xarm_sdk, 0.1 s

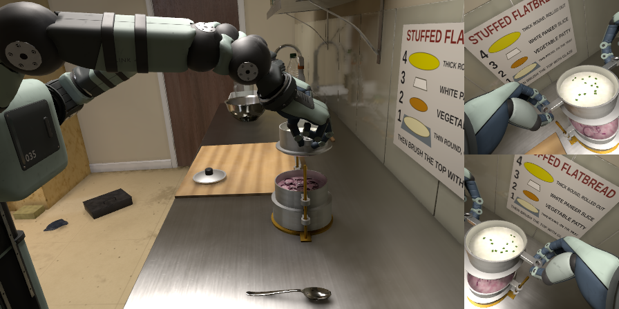R 709 -83 217, 1 38 -93, 100 -4 0, 10, tips 13 29 104, 20 51 105, 5 51 105, -8 36 47. L 717 87 217, 0 -37 -93, -100 4 -1, 10, tips 12 -28 104, 19 -50 105, 4 -50 105, -8 -37 47. Base. Camera 617 -674 418, -8 94 -35, 99 5 -9
right.set_servo_cartesian([709.3, -83.2, 217.4, -179.8, -22.2, 87.8])
right.set_gripper_position(103)
right.move_thumb(12.7, 28.9, 103.8)
right.move_index(19.7, 51.2, 105.0)
right.move_middle(4.6, 51.3, 104.8)
right.move_ring(-8.4, 35.6, 46.9)
left.set_servo_cartesian([716.6, 86.8, 216.6, -179.4, -21.7, -92.3])
left.set_gripper_position(103)
left.move_thumb(11.5, -27.7, 104.2)
left.move_index(19.4, -49.8, 105.2)
left.move_middle(4.3, -50.3, 104.7)
left.move_ring(-8.3, -36.6, 46.7)
base.move(0.0, 0.0, 0.0)

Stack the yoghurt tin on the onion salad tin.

right.set_servo_cartesian([703.8, -83.7, 193.6, -179.8, -22.2, 87.9])
right.set_gripper_position(0)
right.move_thumb(15.0, 45.2, 98.1)
right.move_index(18.7, 42.7, 102.0)
right.move_middle(4.4, 43.9, 101.7)
right.move_ring(-8.4, 35.7, 46.8)
left.set_servo_cartesian([711.7, 85.1, 193.9, -179.5, -21.7, -92.3])
left.set_gripper_position(0)
left.move_thumb(13.2, -44.7, 98.2)
left.move_index(17.9, -40.1, 101.5)
left.move_middle(4.4, -43.6, 101.7)
left.move_ring(-8.3, -36.2, 47.0)
base.move(0.0, -0.1, 0.0)
